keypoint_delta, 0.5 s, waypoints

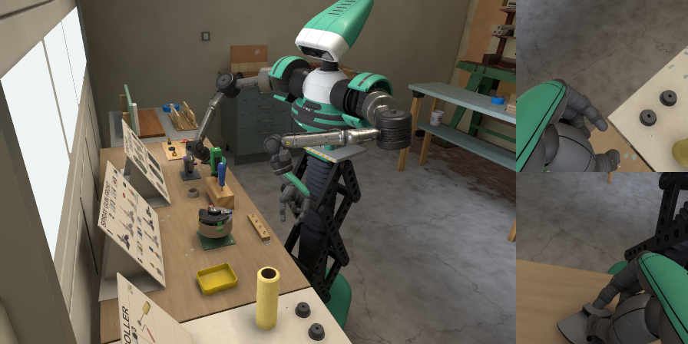R -172 806 1598, -5 92 40, 99 0 12, 0, tips 15 35 124, 16 55 125, 6 44 67, -10 40 59, -21 40 54. L 109 589 874, -25 88 -40, -96 -28 -1, 13, tips 15 -27 124, 15 -66 125, 7 -44 74, -10 -40 66, -22 -39 60. Base. Camera 832, 1 45 89, 100 -3 0

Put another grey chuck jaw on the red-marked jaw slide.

R512419486511500502511500497t502511497i502489496m500501496r499502497l500501498 L500500500504501500496499500t500500500i500500500m500501499r500500500l500500500 B500500500
